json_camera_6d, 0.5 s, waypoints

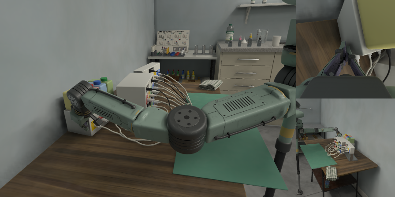R -271 115 855, -22 53 82, 52 -65 56, 0. Base. Camera 1229, -4 -93 -37
{"arm": {"position": [-0.271, 0.115, 0.855], "rotation": [-0.828, -0.545, 0.132, 0.517, -0.650, 0.557], "gripper": 0.000}, "base": [0.000, 0.000, 0.000]}

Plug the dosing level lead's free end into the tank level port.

{"arm": {"position": [-0.262, 0.099, 0.881], "rotation": [-0.827, -0.548, 0.125, 0.526, -0.675, 0.518], "gripper": 0.000}, "base": [0.000, 0.000, -0.001]}
